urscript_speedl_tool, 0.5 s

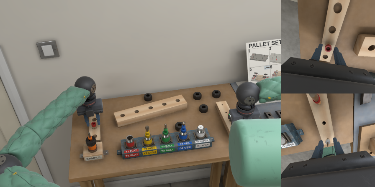R 351 973 910, 0 100 0, 99 0 12, 33. L -282 993 1031, 0 100 0, 99 0 12, 38. Base. Camera 1041, -4 63 78, 100 7 0

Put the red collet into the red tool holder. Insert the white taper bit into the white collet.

speedl(in_tool([0.001, -0.001, 0.008, 0.01, -0.02, 0.00]), a=5) # right
rq_move(255) # right
speedl(in_tool([-0.001, 0.000, -0.001, 0.00, 0.00, 0.00]), a=5) # left
rq_move(255) # left
set_base([0.000, 0.000, 0.000])
